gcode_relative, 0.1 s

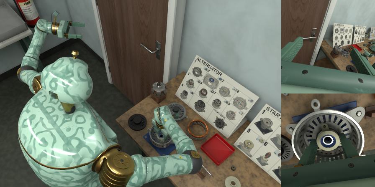R 399 -95 77, 1 -1 -100, 0 -100 1, 52. L 383 566 408, 77 -62 -15, -61 -78 12, 110. Base. Camera -71 -521 1283, 38 47 -80, 76 -65 -3

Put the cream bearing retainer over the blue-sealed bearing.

T1 G91 G1 X-0.1 Y0.2 Z-0.5 A0.0 B0.0 C0.0 S41.6
